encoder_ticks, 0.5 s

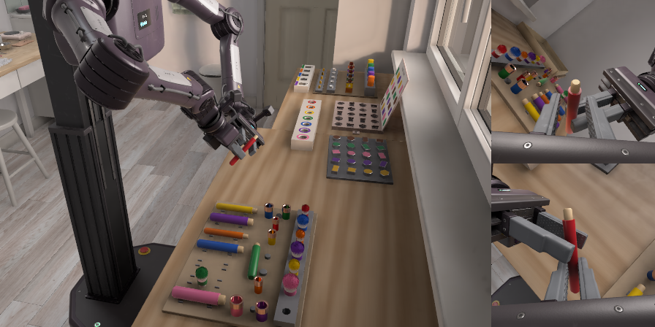R joints 73 50 -116 126 -22 -37 88, 372 -44 123, 37 43 -82, 76 -65 0, 12. L joints 42 42 -110 88 38 35 -78, 391 -20 133, 26 -96 8, -65 -11 75, 31. Torso joints 792. Base. Camera 626 -1067 692, -19 85 -50, 98 22 0
2884,2622,732,3482,1798,1632,3047,12,2528,2527,797,3054,2475,2450,1158,31,792,0,0,2048

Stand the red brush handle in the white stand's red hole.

2884,2623,732,3482,1798,1633,3048,0,2527,2526,797,3052,2476,2450,1159,3,792,0,0,2048
